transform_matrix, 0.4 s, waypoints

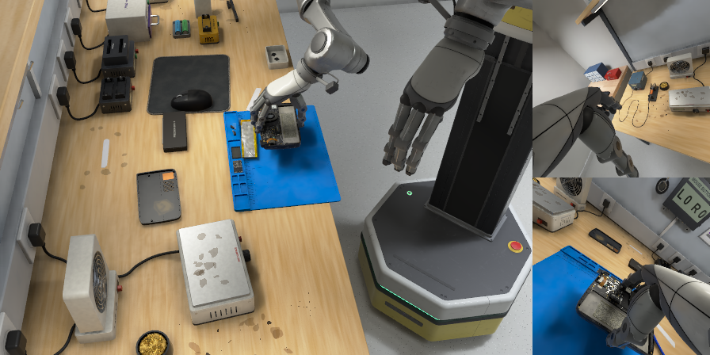R 444 -383 75, 0 0 -100, 67 -75 0, 91, tips 11 3 134, 25 110 135, 7 110 136, -12 111 132. L 669 25 433, 0 0 -100, -100 0 0, 104, tips 9 10 133, 25 -112 135, 6 -113 135, -11 -113 131. Camera 1283 232 1001, -53 -42 -73, -61 79 -1
right matrix: 0.746 0.666 0.002 0.444 0.666 -0.746 0.003 -0.383 0.003 -0.001 -1.000 0.075; gripper: 0.091; thumb: 0.011 0.003 0.134; index: 0.025 0.110 0.135; middle: 0.007 0.110 0.136; ring: -0.012 0.111 0.132
left matrix: 0.001 -1.000 -0.003 0.669 -1.000 -0.001 0.002 0.025 -0.002 0.003 -1.000 0.433; gripper: 0.104; thumb: 0.009 0.010 0.133; index: 0.025 -0.112 0.135; middle: 0.006 -0.113 0.135; ring: -0.011 -0.113 0.131

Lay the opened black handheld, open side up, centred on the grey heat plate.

right matrix: 0.705 0.709 0.002 0.567 0.709 -0.705 0.000 -0.340 0.002 0.001 -1.000 0.120; gripper: 0.076; thumb: 0.011 0.032 0.132; index: 0.024 0.093 0.138; middle: 0.007 0.102 0.136; ring: -0.011 0.109 0.132
left matrix: 0.001 -1.000 -0.002 0.669 -1.000 -0.001 0.001 0.025 -0.001 0.002 -1.000 0.433
